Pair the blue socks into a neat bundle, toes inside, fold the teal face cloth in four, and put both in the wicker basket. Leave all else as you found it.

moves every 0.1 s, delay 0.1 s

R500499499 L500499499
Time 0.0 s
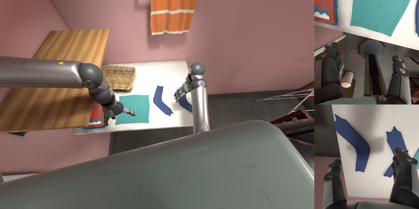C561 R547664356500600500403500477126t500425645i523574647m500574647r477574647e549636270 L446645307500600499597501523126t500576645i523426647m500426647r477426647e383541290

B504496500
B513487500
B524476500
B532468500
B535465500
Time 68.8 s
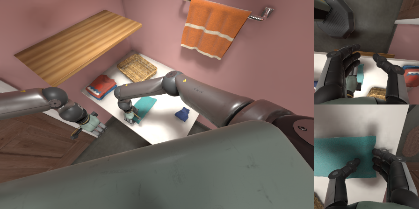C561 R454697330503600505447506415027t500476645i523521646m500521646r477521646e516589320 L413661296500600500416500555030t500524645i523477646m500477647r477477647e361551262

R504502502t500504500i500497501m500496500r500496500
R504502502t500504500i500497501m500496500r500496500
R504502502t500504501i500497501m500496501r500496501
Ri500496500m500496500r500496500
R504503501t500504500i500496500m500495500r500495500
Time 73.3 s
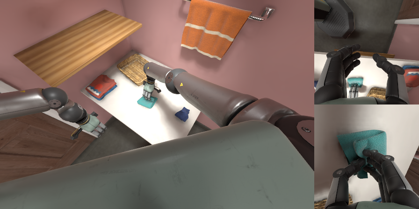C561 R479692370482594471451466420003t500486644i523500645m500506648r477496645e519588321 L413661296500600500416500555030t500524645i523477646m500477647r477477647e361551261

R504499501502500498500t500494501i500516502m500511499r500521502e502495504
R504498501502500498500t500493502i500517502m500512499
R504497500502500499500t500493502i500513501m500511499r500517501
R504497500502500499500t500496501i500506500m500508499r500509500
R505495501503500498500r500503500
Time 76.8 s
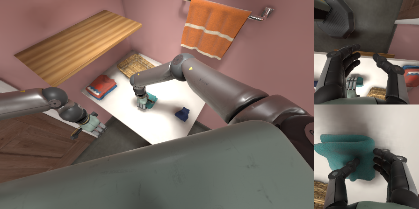C561 R474696358505599510457511410032t500475645i523524647m500524647r477524646e523576329 L413661296500600500416500555030t500524645i523477646m500477647r477477647e361551261

Rm500500499
R502503499t500501500i500498500m500498499r500499500
R502503500t500504500i500495500m500495500r500495500
R503503500m500496500
R503503500i500495500m500496500r500495500
R503503501t500499501i500495500m500495500r500495500
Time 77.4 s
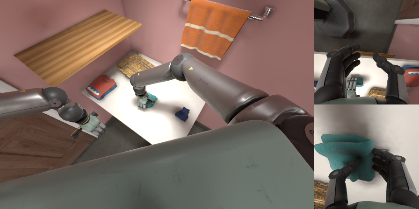C561 R474696358505599510457511410027t500477644i523521647m500521646r477521646e523576329 L413661296500600500416500555030t500524645i523477646m500477647r477477647e361551261

R503503501i500494500r500495500
R503503501i500494500m500495500r500495500
R503503502i500494500m500494500r500495500
R504503502i500493500m500494500r500495500
R504503502i500493500m500494500r500494500
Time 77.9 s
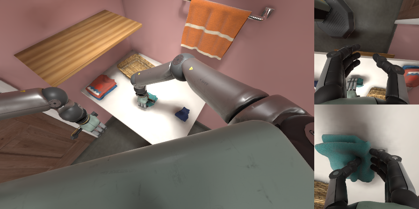C561 R474696360505599510457511410021t500478644i523515647m500517647r477515647e523576329 L413661296500600500416500555030t500524645i523477646m500477647r477477647e361551261

R504503502i500493499m500493499r500494500
R504503502i500492499m500493499r500494500
R504503502i500492499m500492499r500493499
R504503502i500492499r500493499
R505502502i500492499m500492499r500493499
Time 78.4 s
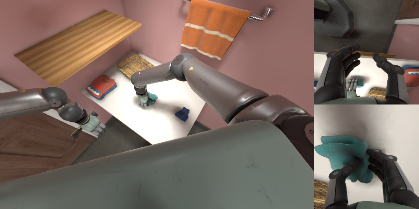C561 R475696361505599510458511410018t500477644i523509648m500512648r477509647e523576329 L413661296500600500416500555030t500524645i523477646m500477647r477477647e361551261

R505496504m500492498r500493499e504503500
R505489505i500494498m500491498r500493499
R505483504m500492499
R504479504t500506498i500496498m500496498r500497498
R502484502t500511497i500494498m500495497r500496498
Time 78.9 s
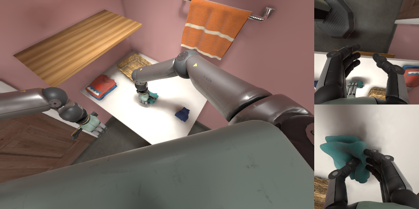C561 R476691362505599509457510410015t500473646i523502647m500505648r477502647e526575330 L413661296500600500416500555030t500524645i523477646m500477647r477477647e361551261

Rt500515495i500493497m500493496r500495497
R501498499
Rt500512496
hold
hold
R502490500
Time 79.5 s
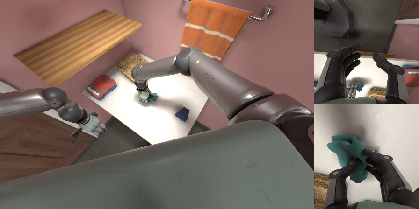C561 R477688363505599509457510410012t500476645i523499646m500505647r477501646e528572331 L413661296500600500416500555030t500524645i523477646m500477647r477477647e361551261

R502479502499500501500
R503465504497500502500
R506452506496501502500
R507446506496501502500
R509448503496500502500
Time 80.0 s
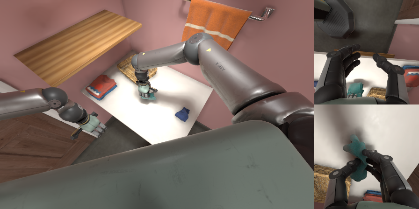C561 R478674365503600506457506410012t500476645i523499646m500505647r477501646e534563335 L413661296500600500416500555030t500524645i523477646m500477647r477477647e361551261

R517458495497500502500
R528471485497500501500e534478506
R539486474
R546495468
R549499465
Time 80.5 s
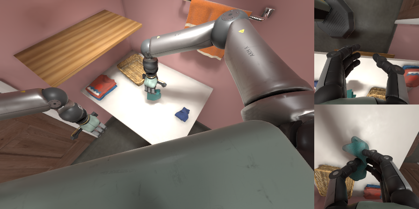C561 R492655358500600500456500410012t500476645i523498646m500506647r477501646e552549338 L413661296500600500416500555030t500524645i523477646m500477647r477477647e361551260

R549500464
R548500464
R547500464e546496489
R547500465
R543499468500499500500
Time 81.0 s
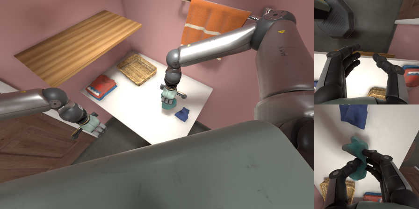C561 R515655340500600500456500410012t500476645i523498646m500506647r477501646e580548334 L412661296500600500416500555030t500524645i523477646m500477647r477477647e360551261

R532500476
R521499485
R510500493
R502500497
hold
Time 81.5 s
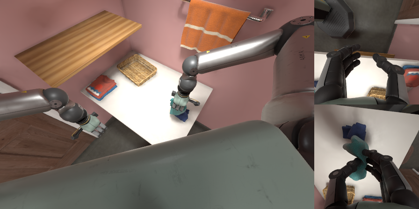C561 R530656330499600501457500410012t500476645i523498646m500506647r477501646e595549327 L412662296500600500416500555030t500524645i523477646m500477647r477477647e360552261

hold
hold
hold
hold
B502501505
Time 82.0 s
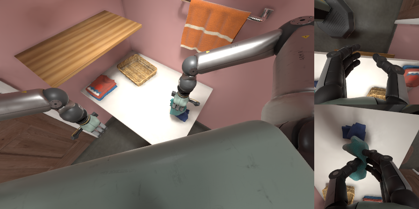C561 R530656330500600500457500410012t500476645i523498646m500506647r477501646e595549327 L412662296500600500416500555030t500524645i523477646m500477647r477477647e360551261

B508502518
B515504535
B522507550
B527509561
B529509565
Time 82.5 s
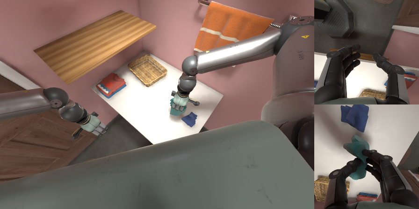C561 R530656330499600500457500410011t500476645i523498646m500506647r477501646e597549325 L412662297500600500416500555030t500524645i523477646m500477647r477477647e361552264

B528508565
B525508558
B520506545
B513504531
B505501514
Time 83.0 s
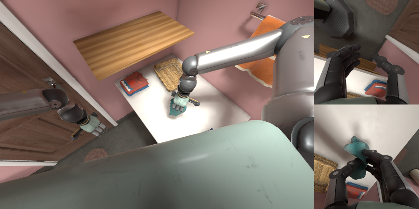C562 R531656329500600500457500410011t500477645i523498646m500506647r477500646e596549326 L413662295500600500416500555030t500524645i523477646m500477647r477477647e361551260

hold
hold
hold
hold
hold
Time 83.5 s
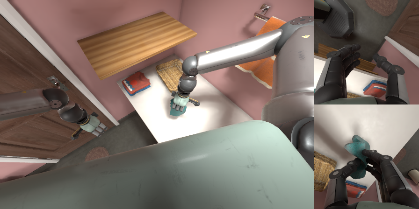C561 R530656330500600500457500410011t500477645i523498646m500506647r477500645e594549328 L412662296500600500416500555030t500524645i523477646m500477647r477477647e360551261

hold
hold
hold
hold
hold
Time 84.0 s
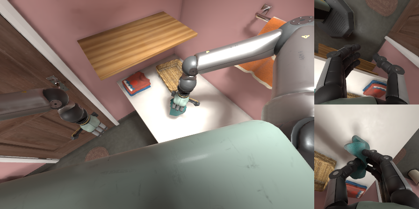C561 R530656329500600500457500410011t500477645i523498646m500506647r477500645e595549327 L412662296500600500416500555030t500524645i523477646m500477647r477477647e360551261

hold
hold
hold
hold
hold
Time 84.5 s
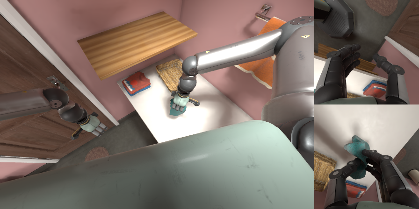C561 R530656330500600500457500410011t500477645i523498646m500506647r477500645e595549327 L412662296500600500416500555030t500524645i523477646m500477647r477477647e360551261

hold
hold
hold
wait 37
R501500507502498501500
R503501517504495502500
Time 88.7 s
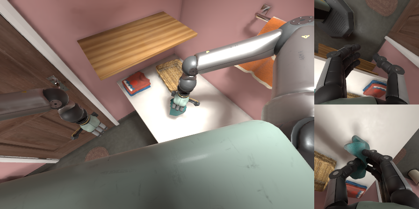C561 R530656330500600501457500410011t500477645i523498646m500506647r477500645e595549327 L412662296500600500416500555030t500524645i523477646m500477647r477477647e360551261

R506502530507491503500
R507503542511488504500
R508504550513487504500
R509504554514486504500e512501493
R508504555514485503500
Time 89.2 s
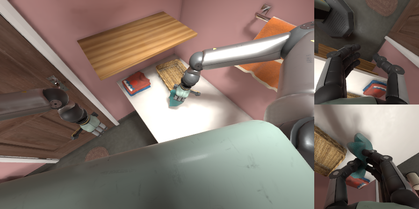C561 R533658352492598517475514404011t500477645i523498645m500506647r477500645e601550324 L412662296500600500416500555030t500524645i523477646m500477647r477477647e360551261

R508504554515486503500
R508504554515486502500
R509504553515486501500e503506499
R508504553516486501500e499507500
R507504554517487501500e497513501
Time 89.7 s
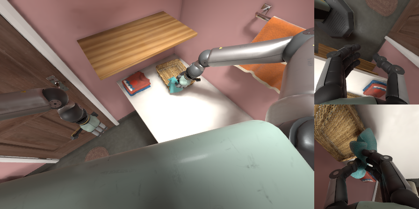C561 R537660383481590539500539408010t500478644i523498645m500505647r477499645e605552321 L412661296500600500416500555030t500524645i523477646m500477647r477477647e360551261

R507504554517487500500e497519501
R508505554517487499500e492519504
R508505554517488498500e485517508
R506504554517489498500e479518511
R501504552515491498500e471522515
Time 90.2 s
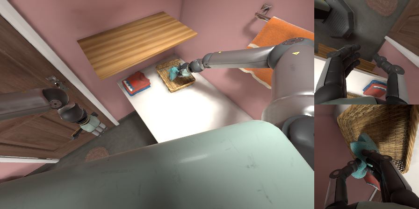C561 R542663414472576559521565427010t500478644i523497645m500505647r477499645e601560323 L412662296500600500416500555030t500524645i523477646m500477647r477477647e360551261

R494503551512493498500
R484502549508495499500
R478504544
R479509532500500500500
R484515520498500499500
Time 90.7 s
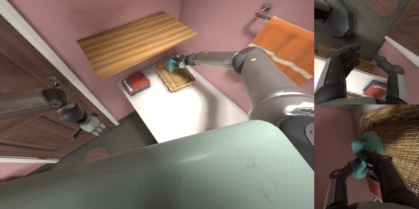C561 R536665441467567566530574440009t500478644i523497645m500505647r477499645e581572330 L412662296500600500416500555030t500524645i523477646m500477647r477477647e360551260

R492520506496500498500
R500523494493501496500
R505524486491501495500
R507523480490500495500
R509521477491500496500
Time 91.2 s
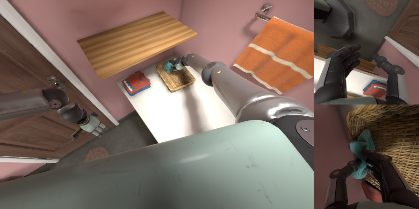C561 R535678442472577557534564431009t500479644i523497645m500505647r477499645e556587330 L412662296500600500416500555030t500524645i523477646m500477647r477477647e360551260

R512519477493501496500e509498500
R512518476495501497500e522490505
R512515477497500498500e525491503
R508512480
R506507486
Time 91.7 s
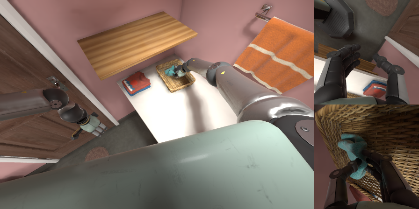C561 R540689431476584549537555425009t500479644i523497645m500506647r477499645e561587329 L412662296500600500416500555030t500524645i523477646m500477647r477477647e360551261

R503502491
hold
hold
hold
hold
hold
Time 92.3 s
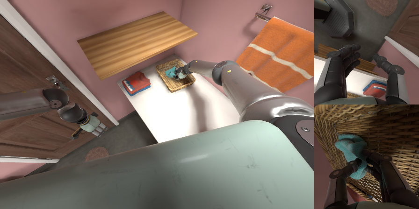C561 R541691428476584549537555425009t500479644i523497645m500506647r477499645e567585329 L412662296500600500416500555030t500524645i523477646m500477647r477477647e360551261

hold
R500498497
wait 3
Rt500508498i500498499m500494497r500499500
Rt500504499i500507501m500501498r500507501
R500498497t500499500i500514500m500511499r500518501
Rt500497501i500518500m500514499r500516500
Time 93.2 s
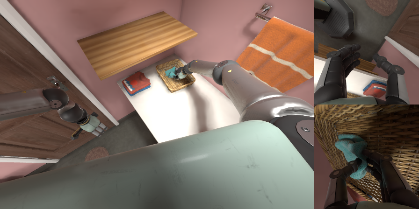C561 R541691428476584549537555425010t500479644i523499646m500507647r477500645e567585329 L412662296500600500416500555030t500524645i523477646m500477647r477477647e360551261

Rt500496502i500517501m500514500r500517501
Rt500497501i500514501m500509500
Ri500508501m500503500
hold
Ri500501500
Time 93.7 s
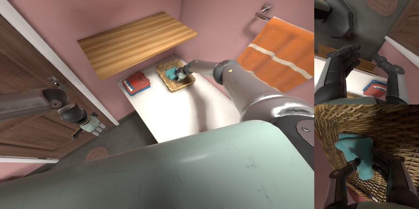C561 R541691428476584549537555425029t500476645i523521646m500523647r477521646e567585330 L412662296500600500416500555030t500524645i523477646m500477647r477477647e360551261

R501497497
R501496496
R501496496
R501496496
R501496496
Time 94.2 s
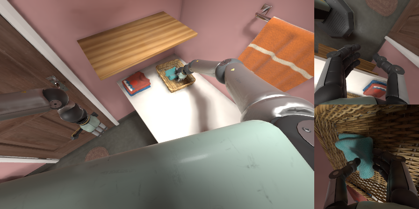C561 R542690427477584549537555425029t500476645i523522647m500523647r477522647e570583330 L412662296500600500416500555030t500524645i523477646m500477647r477477647e360551261

R501496497
R501496496
R502494496
R502491495
R502485495500500501500
